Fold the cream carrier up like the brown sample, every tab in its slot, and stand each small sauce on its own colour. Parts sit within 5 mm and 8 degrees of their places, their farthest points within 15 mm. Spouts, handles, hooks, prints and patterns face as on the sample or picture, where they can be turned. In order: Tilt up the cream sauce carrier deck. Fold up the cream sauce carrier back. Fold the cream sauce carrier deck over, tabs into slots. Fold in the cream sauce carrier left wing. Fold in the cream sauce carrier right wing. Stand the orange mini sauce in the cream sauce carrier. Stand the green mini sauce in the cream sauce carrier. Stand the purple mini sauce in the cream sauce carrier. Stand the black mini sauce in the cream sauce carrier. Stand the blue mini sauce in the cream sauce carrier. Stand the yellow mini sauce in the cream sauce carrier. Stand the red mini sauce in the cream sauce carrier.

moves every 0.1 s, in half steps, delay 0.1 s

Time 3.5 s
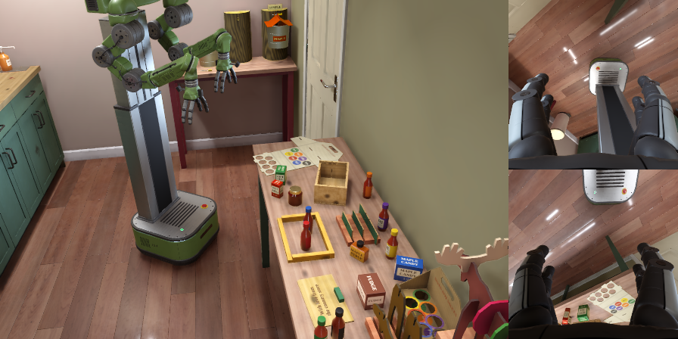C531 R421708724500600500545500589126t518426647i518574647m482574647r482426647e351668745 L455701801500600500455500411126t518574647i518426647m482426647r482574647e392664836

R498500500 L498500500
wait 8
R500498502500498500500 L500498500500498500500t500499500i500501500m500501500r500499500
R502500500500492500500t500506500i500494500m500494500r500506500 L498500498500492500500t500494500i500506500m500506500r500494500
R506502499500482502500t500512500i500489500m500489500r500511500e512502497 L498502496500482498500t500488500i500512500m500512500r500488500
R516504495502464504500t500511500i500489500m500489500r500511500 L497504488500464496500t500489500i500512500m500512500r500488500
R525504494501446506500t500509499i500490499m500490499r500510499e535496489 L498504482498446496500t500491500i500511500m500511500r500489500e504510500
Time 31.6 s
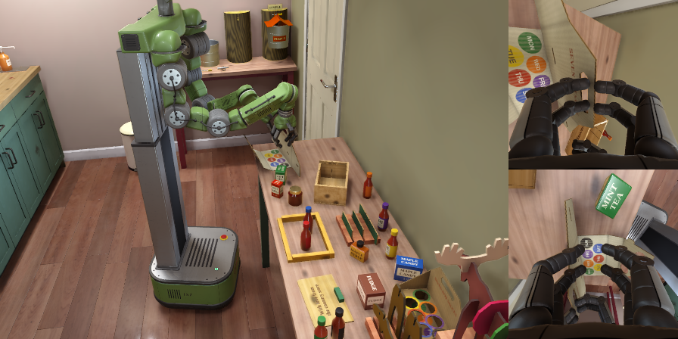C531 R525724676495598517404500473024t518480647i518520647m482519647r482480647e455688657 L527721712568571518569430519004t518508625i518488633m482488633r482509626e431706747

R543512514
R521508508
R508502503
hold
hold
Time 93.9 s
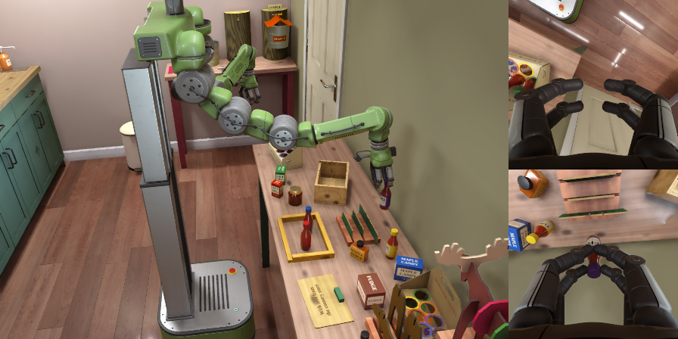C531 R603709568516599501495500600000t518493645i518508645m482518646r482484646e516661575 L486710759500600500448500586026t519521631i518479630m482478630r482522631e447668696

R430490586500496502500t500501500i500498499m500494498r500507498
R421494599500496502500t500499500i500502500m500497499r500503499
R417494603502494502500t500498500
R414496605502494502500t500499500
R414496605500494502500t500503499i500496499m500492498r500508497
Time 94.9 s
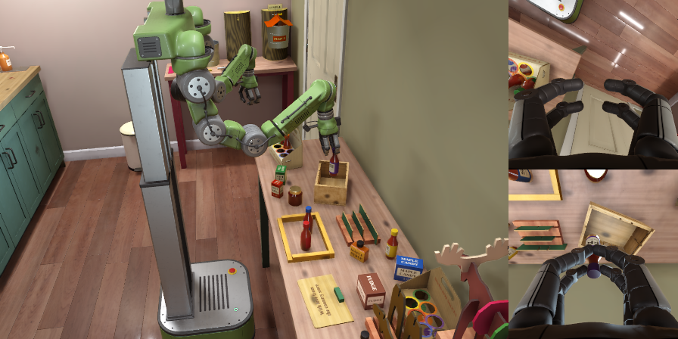C531 R563704619516599502487500599000t518494645i518507644m482517646r482484646e488678595 L486710759500600500448500586026t519521631i518479630m482478630r482522631e447668696

R415496603502494502500
R415496603502494502500t500503498i500496498m500492497r500508497
R419496603500494500500t500506497i500490496m500487495r500514495
R422494608500494500500t500507497i500490496m500486495r500514495
R430494612502494502500t500501500i500498499m500494498r500507498
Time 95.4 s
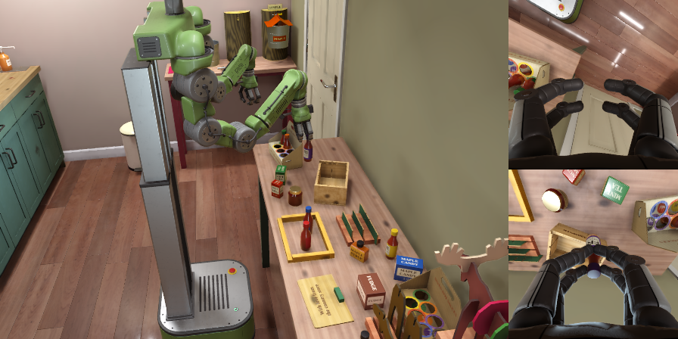C531 R541703648516599502482501598000t518494645i518507644m482517646r482484646e478679605 L486710760500600500448500586026t519521631i518479630m482478630r482522631e447668696

R444494618502494502500t500499500i500502500m500497499r500503499
R457494621t500499500
R475494624502494500500
R490494620t500503499i500496499m500492498r500508498
R503496605502496500500t500506497i500490496m500486495r500513495
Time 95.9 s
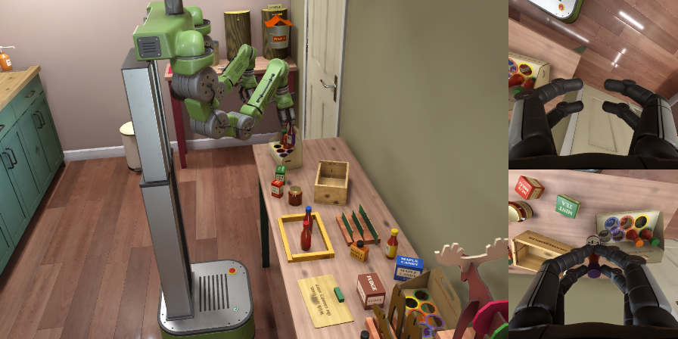C531 R528702680515599503477501597000t518493645i518508644m482518646r482483646e478675623 L486710760500600500448500586026t519521631i518479630m482478630r482522631e447668696

R509508579502496498500t500507497i500490496m500486495r500514495
R508536547504496498500t500501500i500498500m500493498r500506498
R504558520504496500500t500499501i500502501m500497499r500503499
R502566504504496500500
R502558498
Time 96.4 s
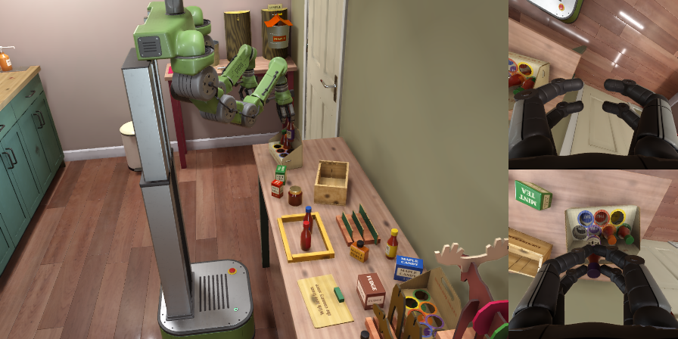C531 R529709700514599503474501596000t518493645i518507645m482517646r482483646e480670635 L486710760500600500448500586026t519521631i518479630m482478630r482522631e447668696

R500542496502498498500t500503498i500496498m500492497r500508497
R500522498t500506497i500490496m500487495r500513495
R498510498t500507497i500490496m500486495r500514495
R498502496t500501500i500498499m500494498r500507498
R498500496t500499500i500502500m500497499r500503499
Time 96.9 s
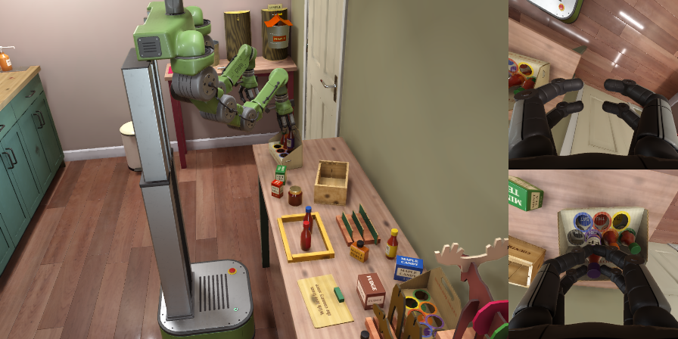C531 R529719700515599504472500596000t518494645i518506644m482517646r482484646e479673633 L486710760500600500448500586026t519521631i518479630m482478630r482522631e447668696

Rt500499500
hold
Rt500503499i500496499m500492498r500508497
Rt500506497i500490496m500487495r500513495
Rt500507497m500486495r500514495
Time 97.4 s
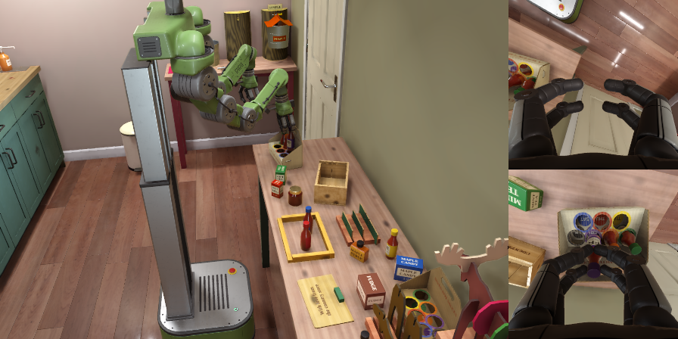C531 R529720700515599505472500596000t518494645i518507644m482517646r482484646e479673633 L486710760500600500448500586026t519521631i518479630m482478630r482522631e447668696

R498496496t500501499i500498499m500494498r500507498
Rt500499501i500502501m500497499r500503499
hold
hold
R498500496t500503498i500495498m500492497r500509497
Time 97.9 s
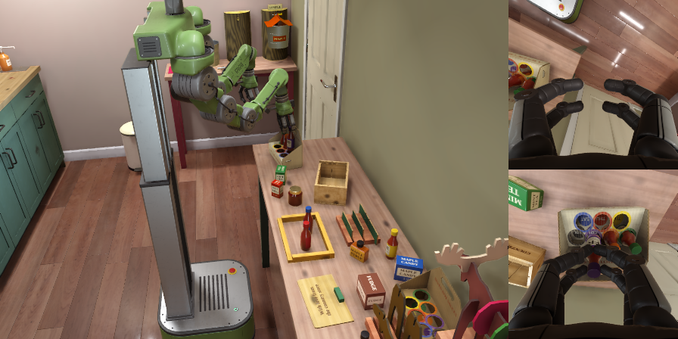C531 R529719700515599505472500596000t518493646i518508645m482518646r482483646e479674633 L486710760500600500448500586026t519521631i518479630m482478630r482522631e447668696

R499502494t500507496i500490495m500486495r500514494
R499512494
R498524496t500499500i500501500m500496499r500504499
R496538498m500497499r500503499
R498546498t500499501i500501501
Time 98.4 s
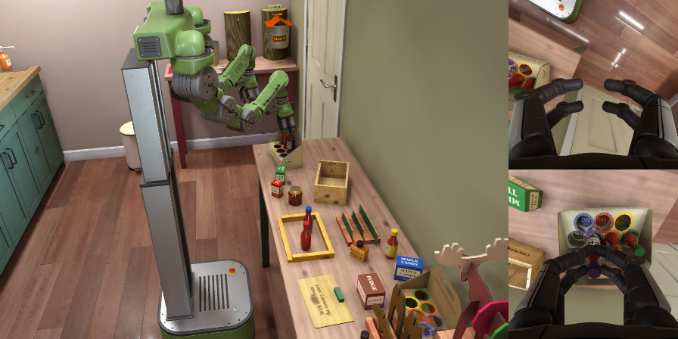C531 R530724699515599504472500596000t518494645i518507644m482517646r482484646e479675632 L486710760500600500448500586026t519521631i518479630m482478630r482522631e447668696

R498546498t500501500i500498500m500494498r500506498
R500538498t500505498i500492497m500488496r500512496
R498524498t500507497i500490496m500486495r500514495
R498512498t500504499i500495498m500490497r500510497
Rt500499500i500502500m500497499r500503499
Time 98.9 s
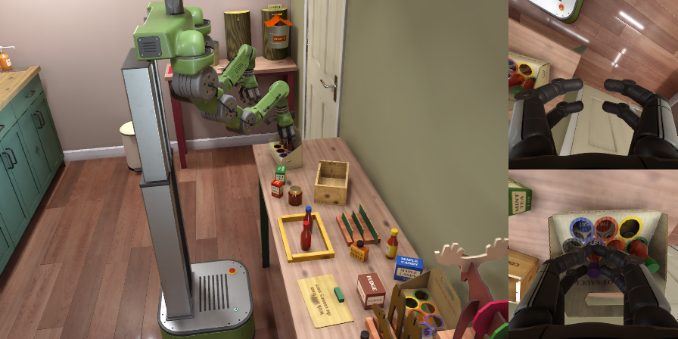C531 R530734699515599504472500596000t518494645i518506644m482517646r482484646e479676631 L486710760500600500448500586026t519521631i518479630m482478630r482522631e447668696

hold
Ri500501500
Rt500502499i500498499m500494498r500506498
R498498498t500505498i500492497m500488496r500512496
Rt500507497i500490496m500486495r500514494
Rt500505498i500492497m500487495r500513495
R498500498t500498499i500500499m500493497r500507497
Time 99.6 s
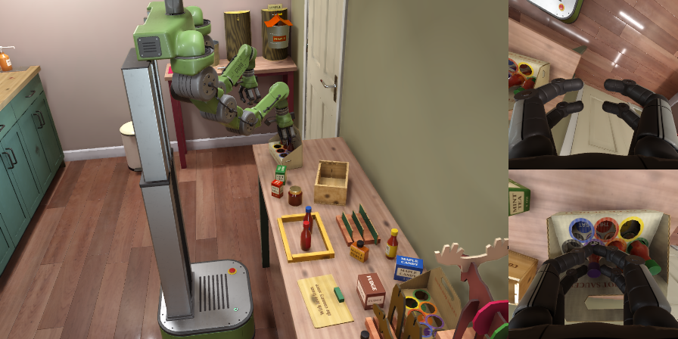C531 R530734699515599505472500596000t518494645i518506644m482517646r482484646e479676631 L486710760500600500448500586026t519521631i518479630m482478630r482522631e447668696

Rt500489502i500510502m500501500r500498500
R498498496t500485502i500515503m500504501r500494501
R498494496m500505501
R498492498i500508501r500495500
R498484498m500502500r500498500
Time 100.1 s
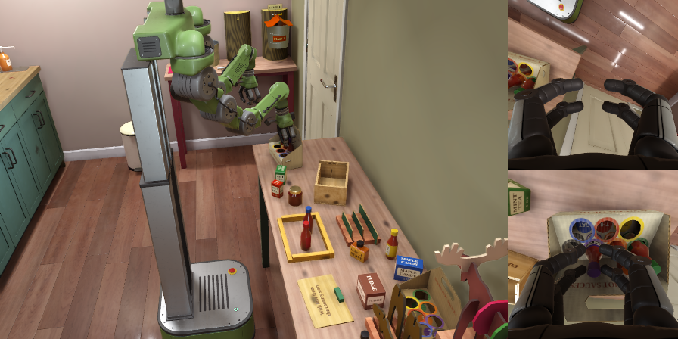C531 R530734699515599505472500596022t518480646i518518647m482520647r482480647e479676631 L486710760500600500448500586026t519521631i518479630m482478630r482522631e447668696

R498468498
R499460490
R503464470500502500500
R509476441500506500500
R518486407498510500500r500501500
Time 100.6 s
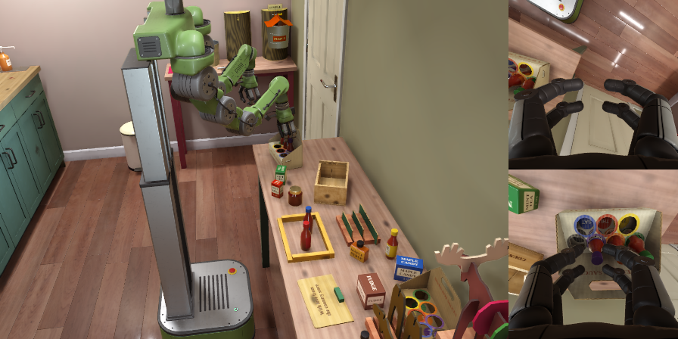C531 R530727697515599505473500596027t518479647i518521647m482522647r482478647e478677630 L486710760500600500448500586026t519521631i518479630m482478630r482522631e447668696

R524494384498510500500
R525498370498512500500
R526500366498512500500
R526502366498512500500
R526502366498514500500
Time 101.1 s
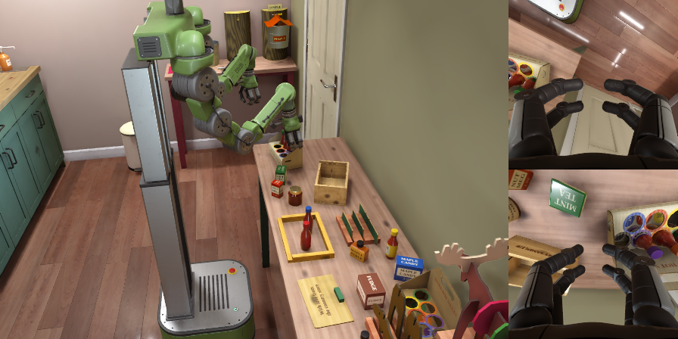C531 R536725667516599503482500598027t518479647i518521647m482522647r482479647e476688612 L486710759500600500448500586026t519521631i518479630m482478630r482522631e447668696

R528500364498514500500
R528500364498512500500
R526502364496512500500
R526502364496514500500
R528502364498514500500
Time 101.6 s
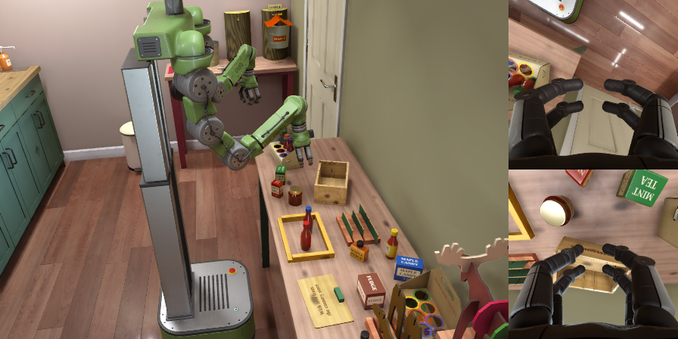C531 R544725631516599501493500600027t518479647i518521647m482522647r482479647e471693595 L486710760500600500448500586026t519521631i518479630m482478630r482522631e447668696

R528502364498512498500
R524502364498512498500
R522500363498514500500
R518500363498514500500
R512502361496512498500
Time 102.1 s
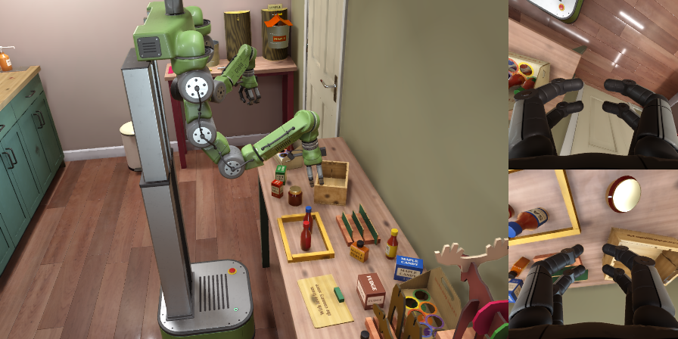C531 R551725591517599499507500600027t518479647i518521647m482522647r482479647e470694583 L486710759500600500448500586026t519521631i518479630m482478630r482522631e447668696

R506502360496512498500
R500502361498514498500
R496502361498514498500
R490502361498512500500
R488500362498512500500
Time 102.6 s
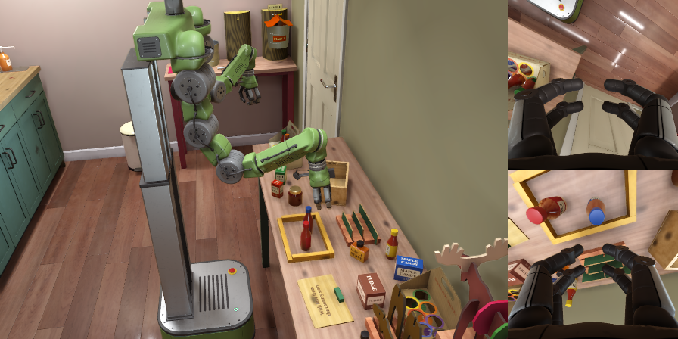C531 R552726558518598497517500599027t518479647i518521647m482522647r482479647e471693576 L486710759500600500448500586026t519521631i518479630m482478630r482522631e447668696

R486500364498514498500
R484500364496514498500
R482500364496512498500
R482500364498512498500
R482498364498512498500
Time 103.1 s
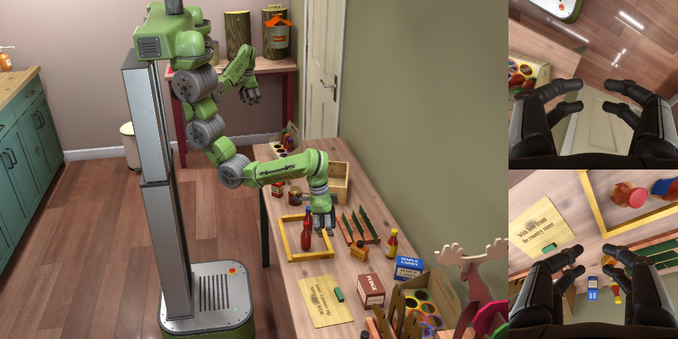C531 R548726518519598494529500596027t518479647i518521647m482522647r482479647e476690560 L486710759500600500448500586026t519521631i518479630m482478630r482522631e447668696

R484498366498512500500
R484500366498514500500
R484500364498514498500
R482498366498512496500
R484498366498512496500
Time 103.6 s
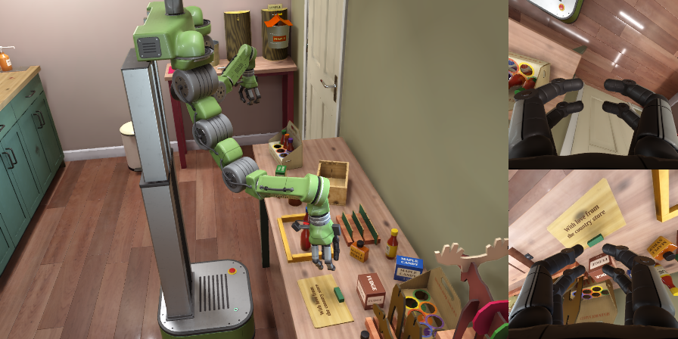C531 R544727485519598492539500592027t518479647i518521647m482522647r482479647e481682545 L486710759500600500448500586026t519521631i518479630m482478630r482522631e447668696

R487500374498512498500
R491504393496510498500
R497506421496508498500
R502506452
R504504478
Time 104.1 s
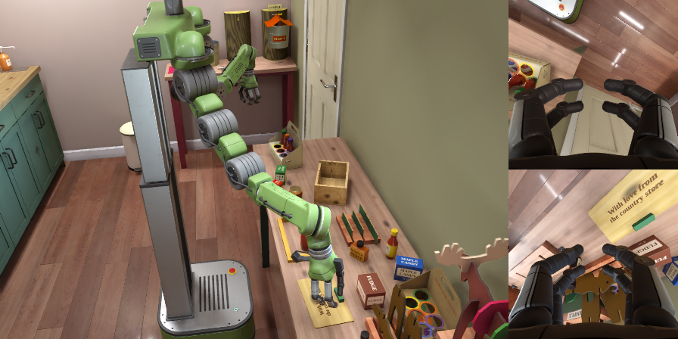C531 R541728454520598490548499588027t518479647i518521647m482522647r482479647e485665524 L486710759500600500448500586026t519521631i518479630m482478630r482522631e447668696

R503502492
R502500498
hold
hold
hold
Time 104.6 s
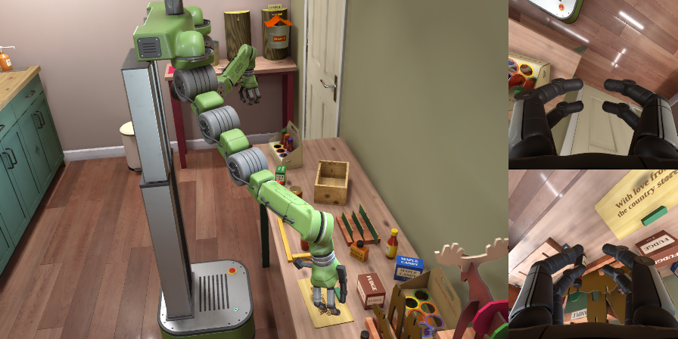C531 R542729451520597489548500588027t518479647i518521647m482522647r482479647e487660521 L486710759500600500448500586026t519521631i518479630m482478630r482522631e447668696

hold
hold
R497496506
hold
hold
hold
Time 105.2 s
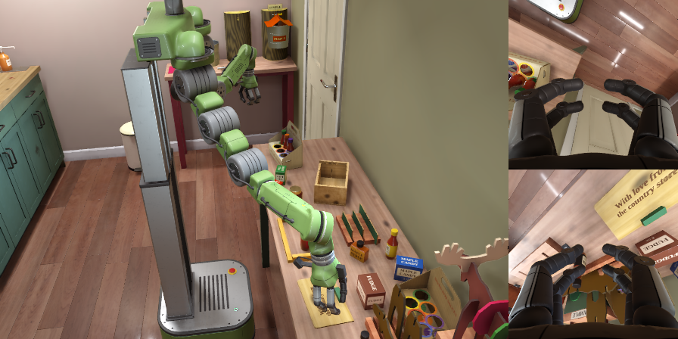C531 R542729451520597489548500588027t518479647i518521647m482522647r482479647e486661522 L486710759500600500448500586026t519521631i518479630m482478630r482522631e447668696

hold
R495498506 B500499500
R495498510500502500500 B500497500
R495498512 B500494501
R495498512 B501492501
R493500515 B501491501
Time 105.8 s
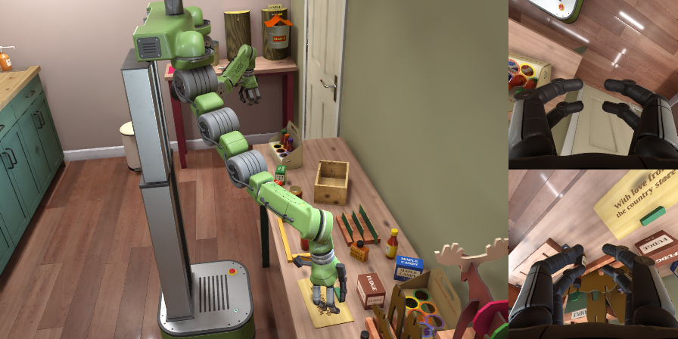C531 R542729451520597489549500587027t518479647i518521647m482522647r482479647e486663522 L486710758500600500448500585026t519521631i518479630m482478630r482522631e447668695

R490500519 B501489501
R490500523 B501488502
R490498525 B501486502
R490498527 B501485502
R487498529 B501485502
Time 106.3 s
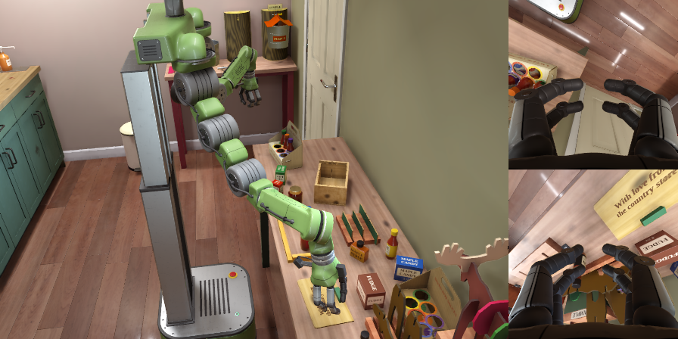C531 R542729451520597489548500588027t518479647i518521647m482522647r482479647e485672521 L487710751500600500448500585026t519521631i518479630m482478630r482522631e448668687

R488500527500502500500 B501485502
R487498529 B501484502
R487496529 B501484502
R488498527 B501485502
R490498527 B501485502
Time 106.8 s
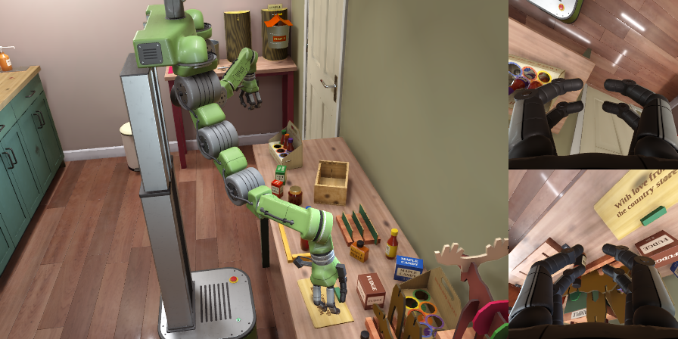C531 R542729451520597489549500587027t518479647i518521647m482522647r482479647e484677520 L487710743500600500447500585026t519521631i518479630m482478630r482522631e449668681

R490500527 B501486502
R490498523 B501487501
R490498521502502500500 B500489501
R492498519 B500490501
R492498517 B501492501
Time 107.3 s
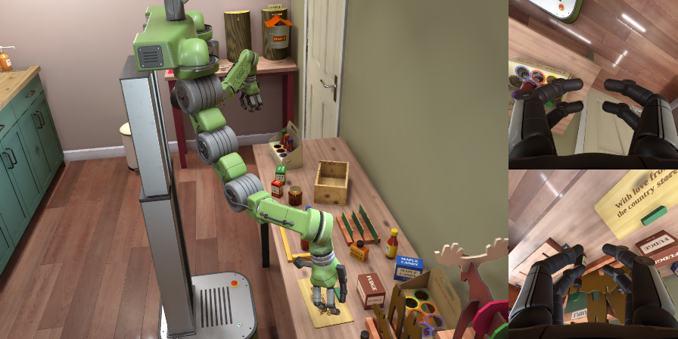C531 R542729451520597489549500587027t518479647i518521647m482522647r482479647e483681518 L488710737500600500446500584026t519521631i518479630m482478630r482522631e450668674

R493496511 B501494501
R495498510 B500496501
hold
hold
R498496500
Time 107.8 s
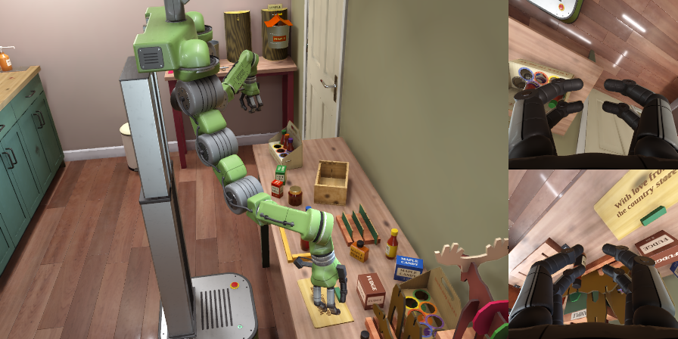C531 R542729451520597489549500587027t518479647i518521647m482522647r482479647e483683517 L488710735500600500446500584026t519521631i518479630m482478630r482522631e450668671

R505496490500504500500
R516494477500512500500
R534490453500522500500
R548488434500528500500
R546492436498528500500
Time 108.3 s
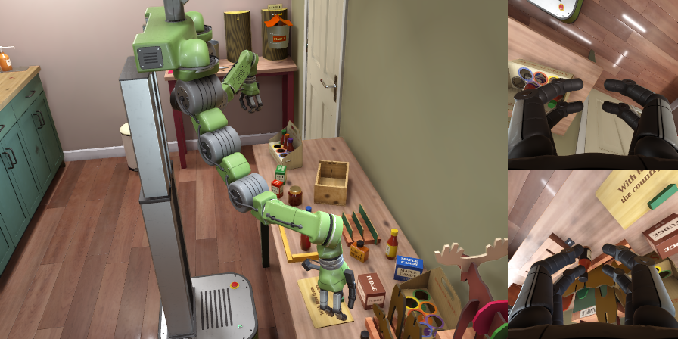C531 R547728444518598488558499581027t518479647i518521647m482522647r482479647e487678513 L488710735500600500446500584026t519521631i518479630m482478630r482522631e450668671

R539496445498522500500
R525500466498514498500
R514502483498506498500
R505506494
hold
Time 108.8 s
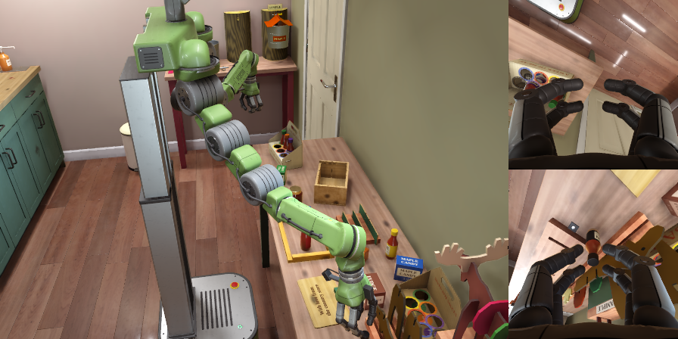C531 R555729433516598485569500572027t518479647i518521647m482522647r482479647e496665502 L488710735500600500446500584026t519521631i518479630m482478630r482522631e450668671

hold
hold
R498526500t500503500i500497500m500497500r500503500
R498550500t500505500i500495500m500495500r500505500
R498538502t500505500i500495500m500495500r500505500
Rt500505500i500495500m500495500r500505500
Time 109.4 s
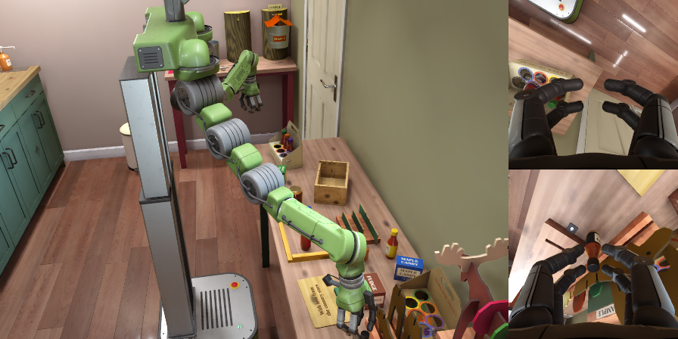C531 R556735432516598485569500572022t518481647i518519647m482520647r482481647e497663501 L488710735500600500446500584026t519521631i518479630m482478630r482522631e450668671

Rt500505500i500495500m500499500r500501500
Rt500505500i500495500r500500499
Rt500502500i500497500m500498500r500502500
Rt500502499i500496498m500493498r500507498
Rt500505497i500492496m500488496r500513496
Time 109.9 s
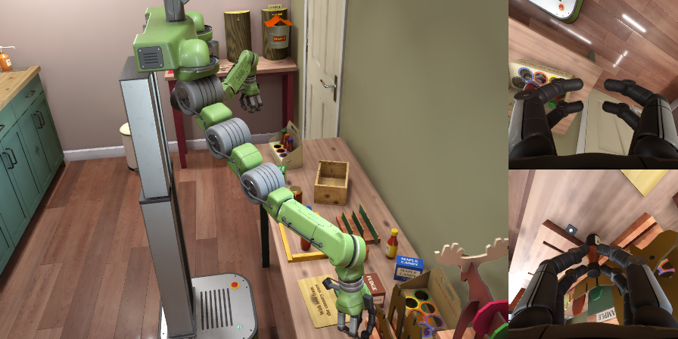C531 R556736432516597484569500572008t518488647i518512647m482518647r482483647e497663501 L488710735500600500446500584026t519521631i518479630m482478630r482522631e450668671

Rt500508496i500488494m500483493r500517493
hold
Rm500484494
R498494502t500496502i500504502m500495499r500505499
R498484502t500496501m500495498
R498472504t500497501
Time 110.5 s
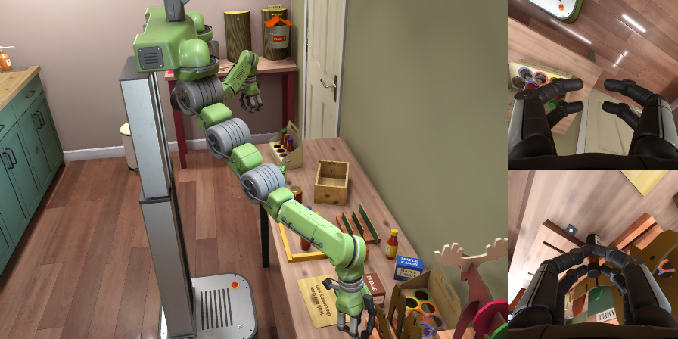C531 R556736432516597485569500572000t518491645i518507644m482517647r482484647e497663501 L488710735500600500446500584026t519521631i518479630m482478630r482522631e450668671

R497462514t500502499i500498499m500490496r500510496
R497460534500498500500t500506497i500492496m500485494r500516493
R496470568500494500500t500507497i500491496m500484494
R496478596500492500500t500504498
R496482618502492502500t500499501i500502501m500491497r500508497
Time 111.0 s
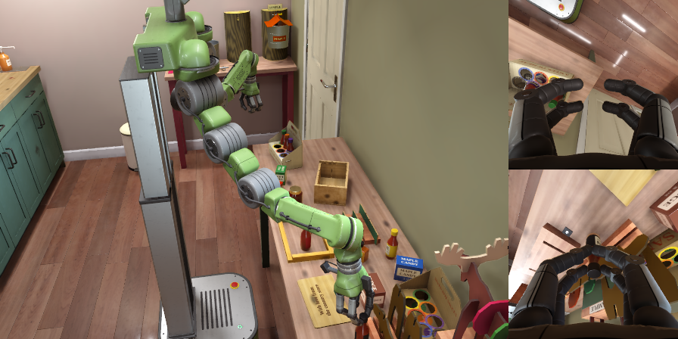C531 R555727446517597485567500575000t518493644i518505643m482517646r482484646e493675512 L488710735500600500446500584026t519521631i518479630m482478630r482522631e450668671

R495480630502490502500t500497502i500505502m500494499r500505499
R494482634502488500500
R494484632502490500500t500501500i500499500m500490497r500510497
R494484632502490502500t500505498i500492497m500484494r500516494
R494482632502488502500t500506497i500491496m500484493r500516493
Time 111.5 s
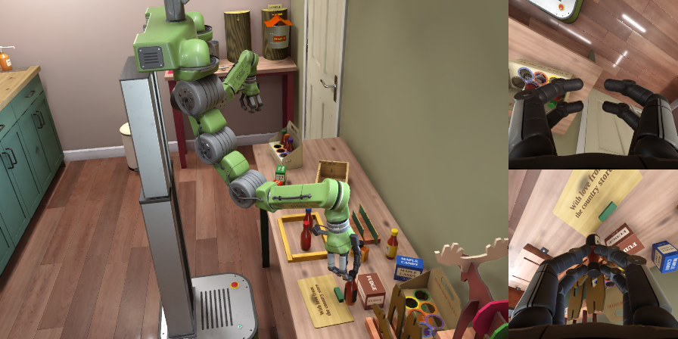C531 R555723477518597486560500580001t518491645i518508644m482517647r482484647e486685529 L488710735500600500446500584026t519521631i518479630m482478630r482522631e450668671

R496482632502488502500
R496484632502490502500t500499500i500501500m500491497r500509497
R494484632502490500500t500496501i500505501m500495498r500505498
R494484632502488500500t500497501
R494484632502488502500t500501500i500499500m500490497r500510497
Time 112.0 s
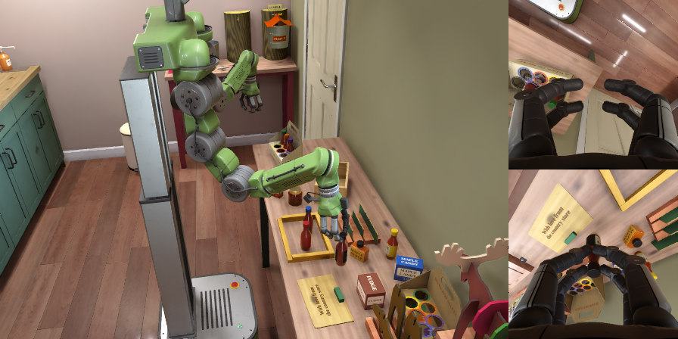C531 R554718513519598488552501585001t518490645i518508644m482517647r482484647e478691545 L488710735500600500446500584026t519521631i518479630m482478630r482522631e450668671

R494482632502490502500t500506498i500492497m500484494r500515494
R495482630502490500500i500491497r500516494
R494484632502488500500t500504498
R492484632502488500500t500499500i500501501m500492497r500509497
R489484630502488500500t500497501i500505502m500495498r500505498
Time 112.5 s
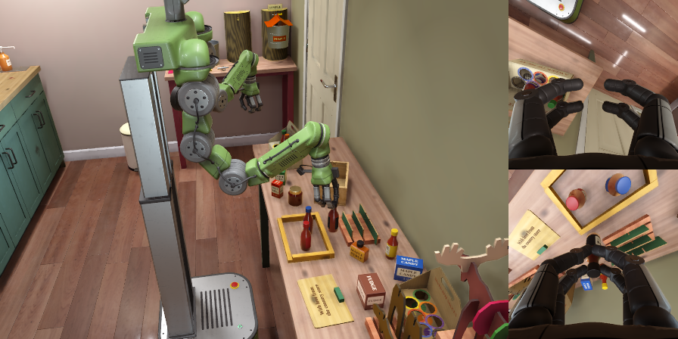C531 R553714548519598490543501590000t518493644i518505643m482517647r482484647e474691555 L488710735500600500446500584026t519521631i518479630m482478630r482522631e450668671

R487482629502490500500t500497501
R484482631502490500500t500501500i500499500m500490497r500510497
R482484631502488500500t500506497i500492496m500484494r500515494
R480482631502488500500i500491496r500516494
R479482629502488500500t500504498m500484494
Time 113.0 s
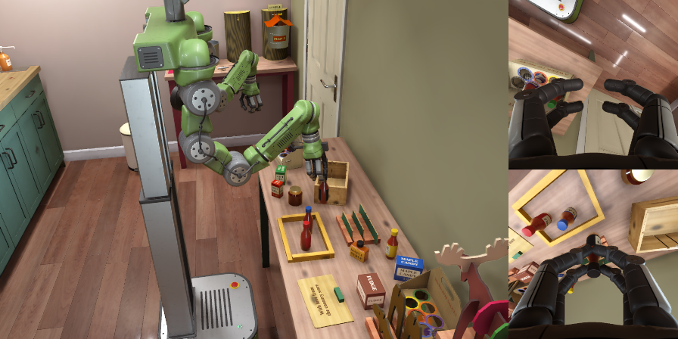C531 R549710584520598492534501594000t518493644i518506643m482517647r482484647e474688564 L488710735500600500446500584026t519521631i518479630m482478630r482522631e450668671

R479482629502488500500t500498501i500501501m500492497r500509497
R479482627502490500500t500496501i500504501m500495498r500505498
R477482628502490500500t500497501i500504501
R477482628502488500500t500501500i500499500m500490497r500510497
R477480628502488500500t500506498i500492497m500484494r500515494
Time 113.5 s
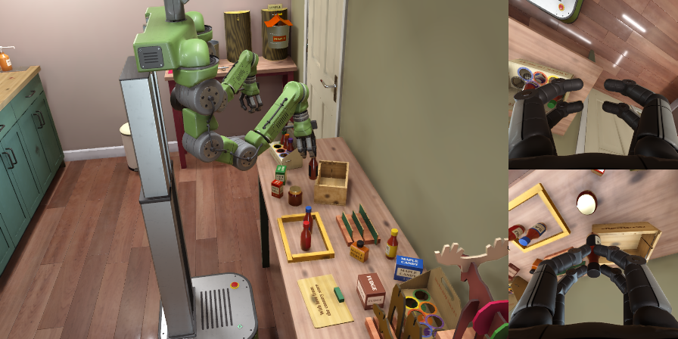C531 R544705619521598494525501597003t518490645i518509644m482517647r482484647e479682577 L488710735500600500446500584026t519521631i518479630m482478630r482522631e450668671

R477480626502490500500r500516494
R477480626502490500500m500484494
R477480628502488498500t500499500i500501500m500492497r500509497
R479480627502488498500t500497501i500505501m500495498r500505498
R479480627502488498500
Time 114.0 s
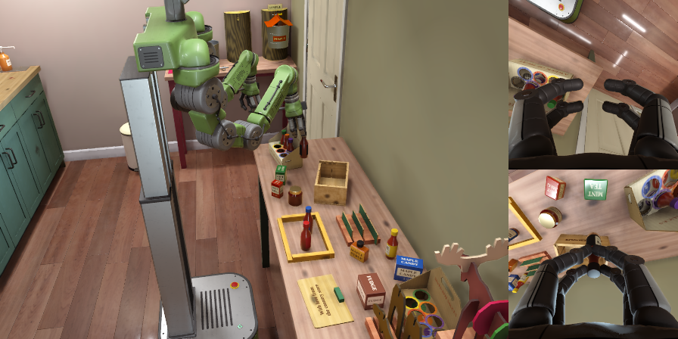C531 R538701654521598496515501599000t518492644i518506644m482517647r482484647e484674598 L488710735500600500446500584026t519521631i518479630m482478630r482522631e450668671

R477480624502490498500t500501500i500499500m500490497r500510497
R478480616504490498500t500506498i500492497m500484494r500515494
R481488601504490498500i500491497r500516494
R485506575504490498500t500504498i500493497m500484494
R492532545502492498500t500498500i500501500m500492497r500509497
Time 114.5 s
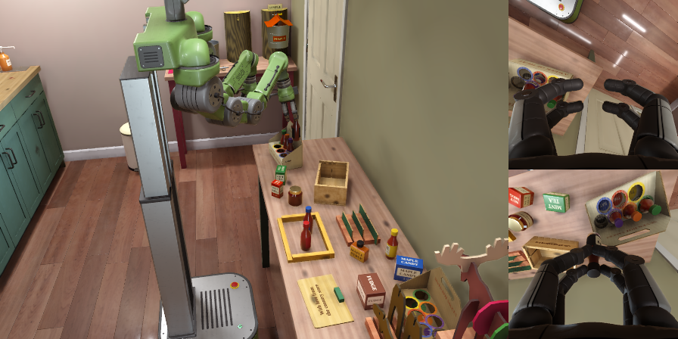C531 R533698685522598497506501600000t518493644i518505643m482517646r482484647e485660619 L488710735500600500446500584026t519521631i518479630m482478630r482522631e450668671

R496566518502492500500t500496501i500504501m500495498r500505498
R500582502502492500500t500497501
R502578496504492498500t500501500i500499500m500490497r500509497
R500562498t500506498i500493497m500484494r500515494
R498542496i500492497m500484494r500516494
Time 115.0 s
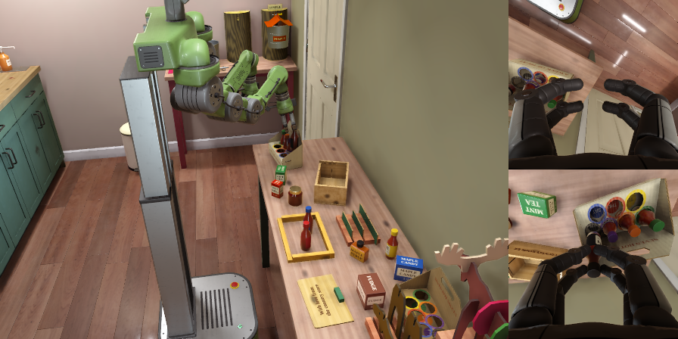C531 R533716690522597500499501600001t518491645i518507644m482517646r482484647e484660621 L488710735500600500446500584026t519521631i518479630m482478630r482522631e450668671

R498522496
R498508496500498500500t500499500i500501500m500492497r500509497
R500502498t500497501i500505501m500495498r500505498
hold
R498498496t500501500i500499500m500490497r500510497
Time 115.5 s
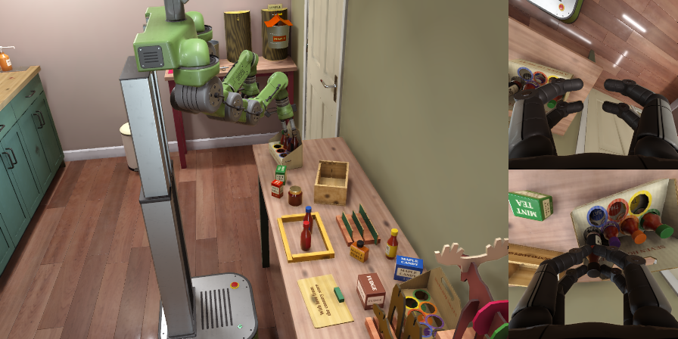C531 R533721690522598500498501600001t518491645i518508644m482517647r482484647e484661620 L488710735500600500446500584026t519521631i518479630m482478630r482522631e450668671

Rt500505497i500492497m500485494r500515494
Rt500506497i500491497m500484494r500516494
hold
Rt500499501i500501501m500491497r500509497
R497498494t500497502i500505502m500495499r500505499
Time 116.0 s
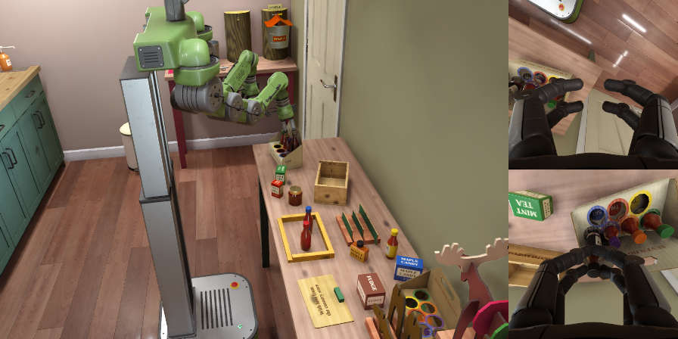C531 R533721690522597500498500600000t518493644i518505643m482517646r482484646e484661620 L488710735500600500446500584026t519521631i518479630m482478630r482522631e450668671

R497498492r500505498
Rt500499500i500501500m500493497r500508497
Rt500504498i500494497m500487495r500513495
Rt500506497i500491496m500483494r500516494
Rm500484494
